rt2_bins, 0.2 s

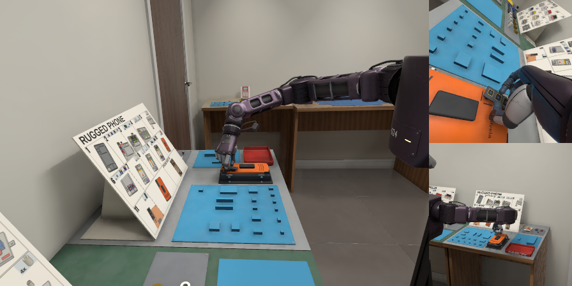R 540 -188 42, 0 0 -100, 25 97 0, 8, tips 15 24 90, 15 53 91, 5 38 54, -9 35 48, -18 34 44. Base. Camera 432 606 411, 18 -93 -32, -98 -18 -4

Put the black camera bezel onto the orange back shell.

0 128 128 128 126 130 141 255 128 128 128 128 128 128 128 128 128 128 128 128 128 128 128 128 128 128
